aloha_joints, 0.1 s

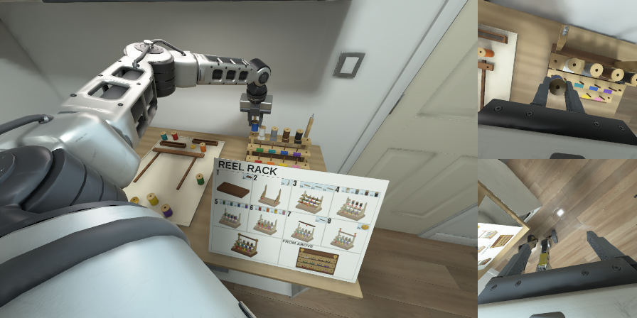R joints 100 71 -93 114 -84 95 -136, 386 -314 264, 0 0 -100, 0 -100 0, 110. L joints 101 46 -112 68 91 -71 52, 589 373 214, 22 12 -97, 49 -87 0, 29. Torso joints 474. Base. Head 40 43. Camera 103 53 552, 56 47 -68, 64 -77 0
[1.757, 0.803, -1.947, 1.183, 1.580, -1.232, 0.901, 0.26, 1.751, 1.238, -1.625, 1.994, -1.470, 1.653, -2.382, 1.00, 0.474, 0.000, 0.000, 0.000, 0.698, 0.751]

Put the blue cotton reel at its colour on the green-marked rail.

[1.752, 0.666, -1.907, 1.083, 1.595, -1.281, 0.932, 0.17, 1.751, 1.239, -1.625, 1.994, -1.470, 1.652, -2.383, 1.00, 0.474, 0.000, 0.000, 0.000, 0.698, 0.751]
